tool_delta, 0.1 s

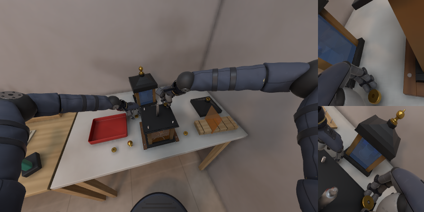R 40 410 429, 0 100 0, -44 0 90, 18, tips 16 30 124, 24 65 125, 6 62 125, -10 43 56, -22 41 51. L -159 575 482, 1 100 1, -63 1 -78, 34, tips 15 -22 125, 24 -71 126, 6 -71 126, -10 -40 66, -21 -39 60. Base. Head 0 45. Camera 590, 0 70 71, 100 0 0

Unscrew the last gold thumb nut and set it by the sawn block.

R502500500499500463485t501510497i499494498m500495498r500500500l500500500 L499500501500500500499t500500499i500500500m500499500r500500500l500500500 B500500500 E500500
